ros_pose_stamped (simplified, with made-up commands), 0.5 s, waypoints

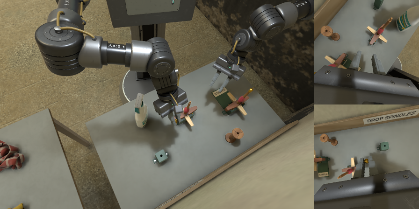R 569 21 949, 43 20 -88, 43 -90 0, 13. L 439 227 933, 32 -33 -89, -71 -70 0, 32. Base. Camera 775 -99 1604, -39 8 -92, 16 99 2
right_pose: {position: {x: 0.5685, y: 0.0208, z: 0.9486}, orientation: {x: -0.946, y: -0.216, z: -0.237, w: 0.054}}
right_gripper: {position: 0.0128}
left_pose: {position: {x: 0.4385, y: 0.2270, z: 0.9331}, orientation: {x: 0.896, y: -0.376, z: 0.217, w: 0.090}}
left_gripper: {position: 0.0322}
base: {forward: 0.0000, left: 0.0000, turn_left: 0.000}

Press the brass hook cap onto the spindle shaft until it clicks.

right_pose: {position: {x: 0.4936, y: 0.0956, z: 0.9675}, orientation: {x: -0.944, y: -0.222, z: -0.238, w: 0.056}}
right_gripper: {position: 0.0000}
left_pose: {position: {x: 0.4385, y: 0.2266, z: 0.9329}, orientation: {x: 0.896, y: -0.377, z: 0.217, w: 0.091}}
base: {forward: -0.0002, left: 0.0000, turn_left: 0.000}
